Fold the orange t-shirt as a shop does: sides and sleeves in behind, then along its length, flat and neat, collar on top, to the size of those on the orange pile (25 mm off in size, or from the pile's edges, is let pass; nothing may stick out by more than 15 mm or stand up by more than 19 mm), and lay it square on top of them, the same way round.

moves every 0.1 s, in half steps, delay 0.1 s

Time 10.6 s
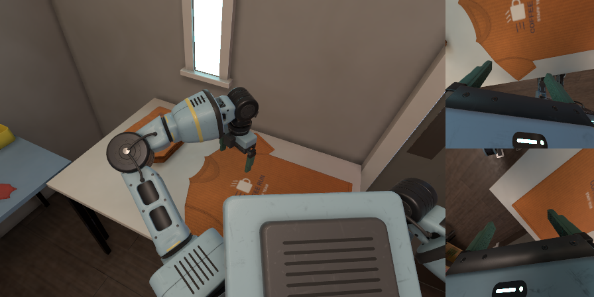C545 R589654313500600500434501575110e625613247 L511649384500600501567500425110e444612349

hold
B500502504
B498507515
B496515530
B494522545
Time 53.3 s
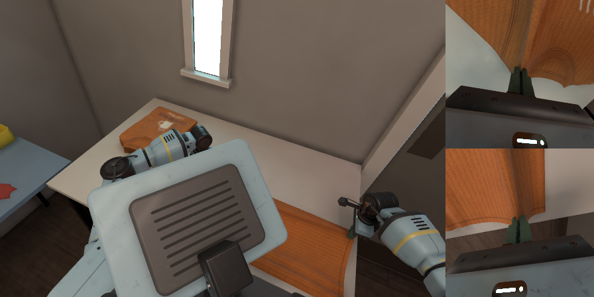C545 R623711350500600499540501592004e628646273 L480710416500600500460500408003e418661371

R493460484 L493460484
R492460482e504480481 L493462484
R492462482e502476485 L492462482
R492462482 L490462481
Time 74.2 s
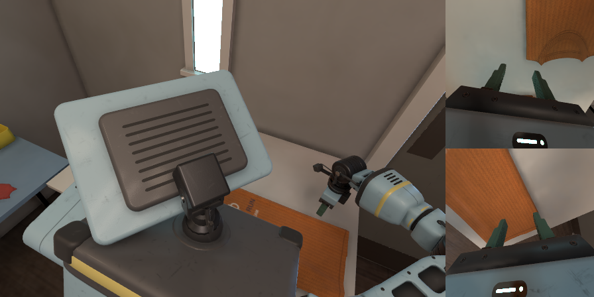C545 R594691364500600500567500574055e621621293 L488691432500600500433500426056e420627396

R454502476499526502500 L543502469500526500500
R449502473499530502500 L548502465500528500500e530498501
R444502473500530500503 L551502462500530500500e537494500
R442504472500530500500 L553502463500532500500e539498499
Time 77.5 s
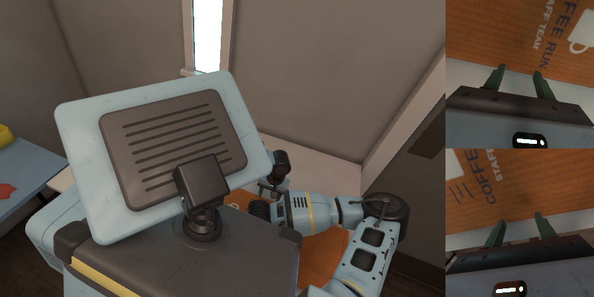C545 R529714336500600500592500460061e600632324 L552713390500600500408500540059e477642380

R504526500 L504526500
R503524499 L504526500
R502524501 L503526502499500502500
R502520501 L502520501
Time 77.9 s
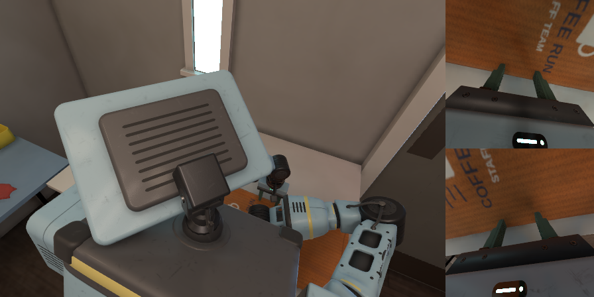C545 R529720336500600500592500460061e601636323 L553719390500600500408500540059e478646378

R502514501 L503514499
R500508500 L502508501
hold
hold
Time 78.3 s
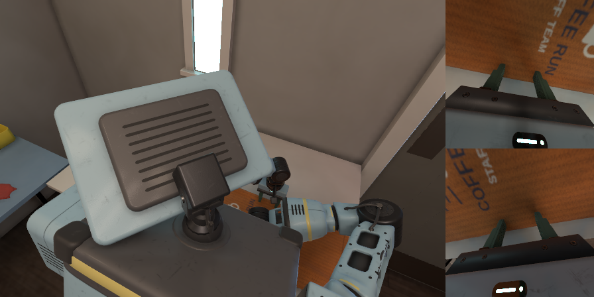C545 R530722336500600500592500460061e600638323 L553722390499600500408500540059e480648377

hold
L500502500
R500504500 L500504500
R500506500 L500506500
R500506500 L500508500
R500506500 L500510500
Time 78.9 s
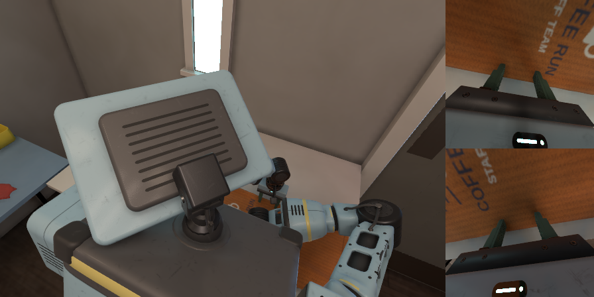C545 R530723336500600500592500460061e600639323 L553723390499600500408500540059e480648377

R500508500500500500497 L500510500
R500508500 L500508500
R500506500500500500490 L500508500
R502506501
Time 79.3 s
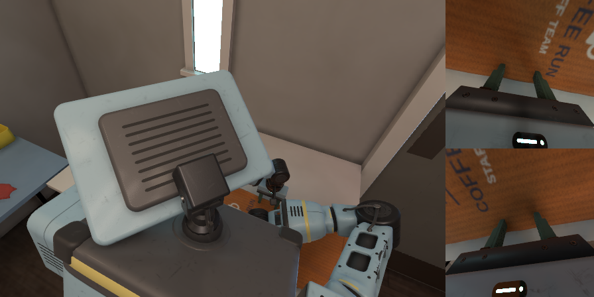C545 R530725336500600500592500461058e600640323 L553724390500600500408500540059e480649376

R502508501500500500510
L500508500
R502506501
R500508500500500500495 L499508502500500500495
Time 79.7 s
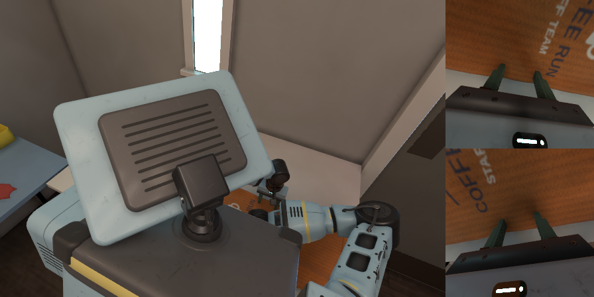C545 R529725336500600501592500461060e600641323 L553724390500600500408500540059e480649376

R499506502 L497508501
R497506501499500502494 L495508502498500499495
R496506502 L494508503
R496506502500500500495 L494508503500500500495
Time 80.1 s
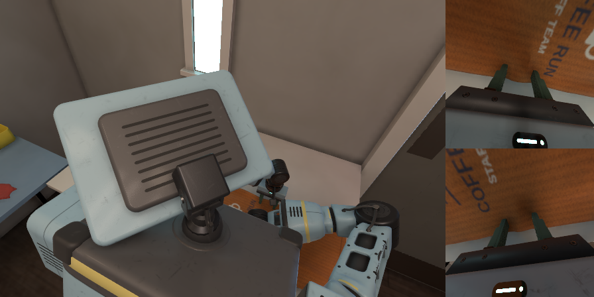C545 R529725336500600500592501461049e600641323 L553724390500600500408500540050e480649377

R495506502 L494508503
R495506502500500500495 L494508503500500500495
R496506502 L494508503
R496506502499500502495 L494508503499500502495
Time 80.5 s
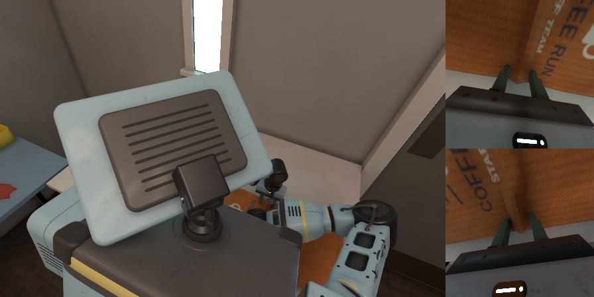C545 R528725337500600501592500461039e599641324 L552724391500600500408500540040e479649377

R495506502 L494508503
R495506502500500500495 L494508503500500500495
R494506503 L494508503
R495506504500500500494 L494508503500500500494
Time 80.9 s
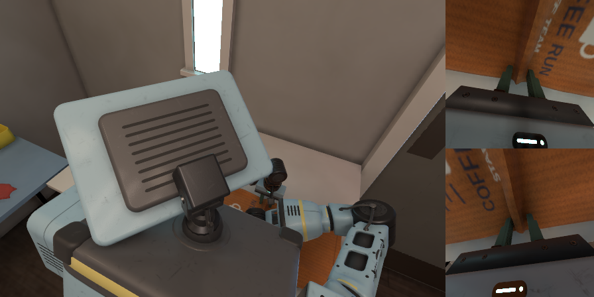C545 R527725337500600500592500461030e598641325 L551724391500600500408500540030e478649378

R496506502 L494508503
R496506502499502502495 L494510503499498502495
R495506502 L494508503
R496506502500500500494 L494508503499500502494
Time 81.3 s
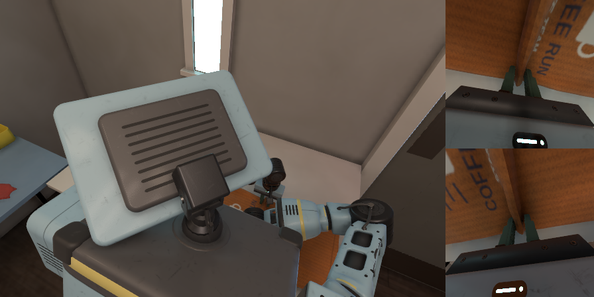C545 R526725338500600500592500460020e597641325 L550724391500600500408500540020e477649379

R495506504 L491510504
R496506502500500500495 L492508502500500500496
R495508502 L494508503
R495506502499500502496 L494508503500500500496
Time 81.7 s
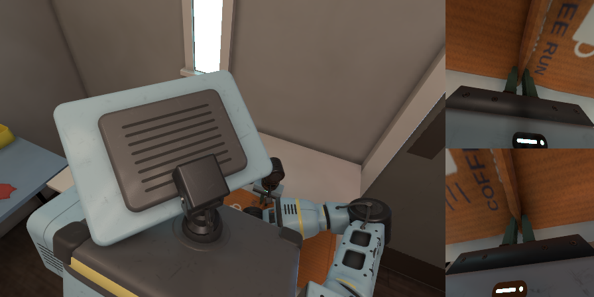C545 R526725338500600500592500460011e597642326 L549724392500600500408500540011e476649380

R494506503 L494510503
L494510503
R495506502 L491508504
hold
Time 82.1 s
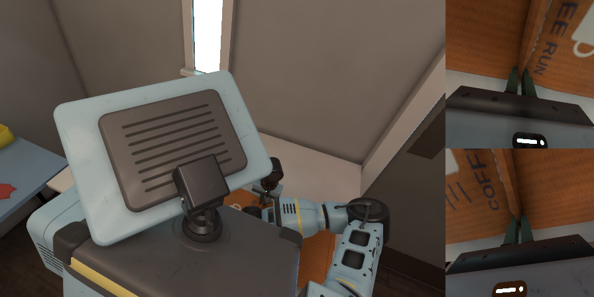C545 R525725338500600500592500460007e596642327 L549724392501600500408501540009e475649380

hold
L496510502
R499508502
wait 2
R497500501 L496504502
R497494501 L496498502
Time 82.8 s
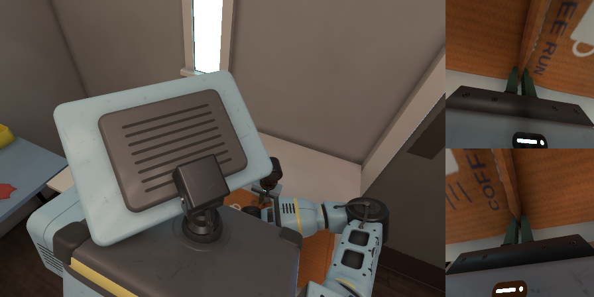C545 R524725338500600500592500460007e596642327 L548724392501600500408501540009e474649381

R497488501 L495492504
R496482500 L495484504499500502500
R495478502 L495478502
R495476502 L495476502
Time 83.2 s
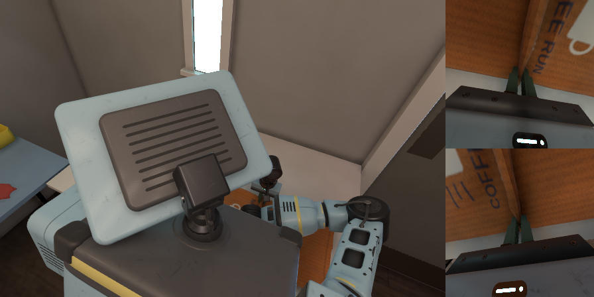C545 R524723339499600500592501460007e596641327 L547722393500600500408500540008e473648381

R492474502 L494474503
R492472502 L493472505
R489470503 L490470506
R486470504 L487470506
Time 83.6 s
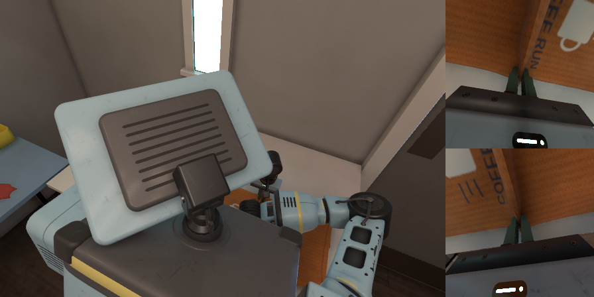C545 R522717339499600500592501460007e595638328 L546717394500600499408500540008e471645383

R482468508e480476514 L482468508501500503500
R478466510 L478466510
R475466511 L476466509
R474468509 L473468510e472476516
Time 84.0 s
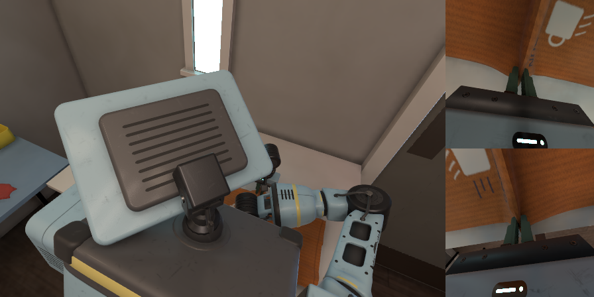C545 R519710341500600500592501460007e592633330 L542709395499600500408499540008e467641386

R474466509 L477466512e473474515
R476466509 L477466512e474478513
R478466510 L478468510e475480511
R478466510 L478466510
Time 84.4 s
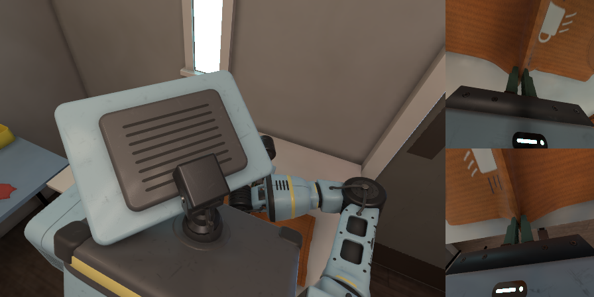C545 R513702343499600500592501460007e588629333 L537702398499600500408499540008e461636390

R476468509 L478466510
R476468509 L478466510
R476466509 L476468509
R478466510 L478466510
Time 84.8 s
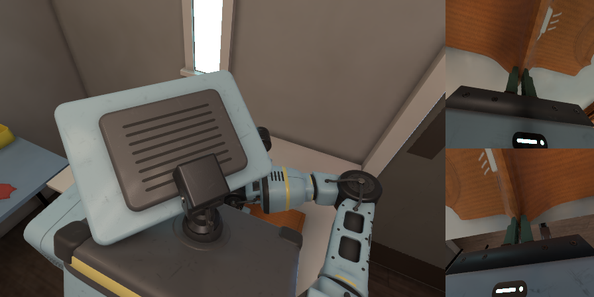C545 R508695345500600500592500460007e584625335 L532694400499600500408499540008e456632392

R476466509 L477466512
R476466509 L477468512
R478466510 L477468512
R478468510 L478466510
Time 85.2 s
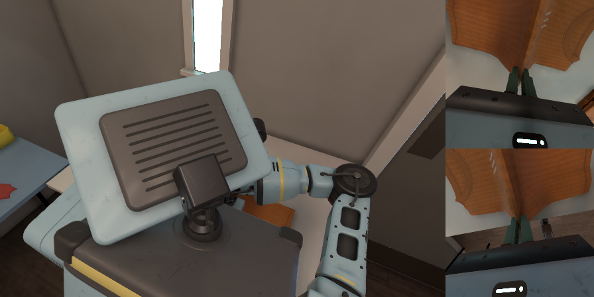C545 R503687347500600500592500460007e579621337 L527687402499600500408499540008e451628393

R478470510 L479468509
R479470509 L481470510e480478503
R481472510 L481474510
R482476508 L483476509
